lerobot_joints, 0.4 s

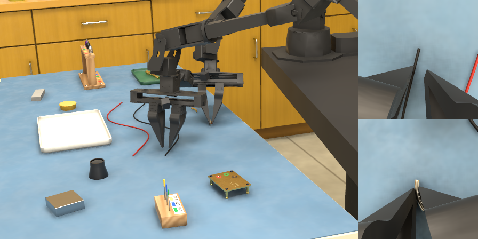R joints 48 41 80 28 36 124, 409 -1 12, 7 49 -87, 99 -11 2, 5. L joints 39 52 53 -10 77 -70, 516 147 20, 8 14 -99, 93 -36 2, 13. Camera 538 1284 455, -4 -95 -32, -100 6 -5
{"right_j1.pos": 47.8, "right_j2.pos": 41.2, "right_j3.pos": 80.5, "right_j4.pos": 27.9, "right_j5.pos": 36.0, "right_j6.pos": 124.0, "right_grip.pos": 7, "left_j1.pos": 38.6, "left_j2.pos": 52.0, "left_j3.pos": 52.8, "left_j4.pos": -9.5, "left_j5.pos": 77.0, "left_j6.pos": -70.2, "left_grip.pos": 20}

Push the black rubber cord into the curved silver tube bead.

{"right_j1.pos": 47.8, "right_j2.pos": 41.2, "right_j3.pos": 80.5, "right_j4.pos": 28.1, "right_j5.pos": 36.0, "right_j6.pos": 123.9, "right_grip.pos": 3, "left_j1.pos": 38.7, "left_j2.pos": 52.3, "left_j3.pos": 53.6, "left_j4.pos": -9.6, "left_j5.pos": 76.4, "left_j6.pos": -69.8, "left_grip.pos": 2}
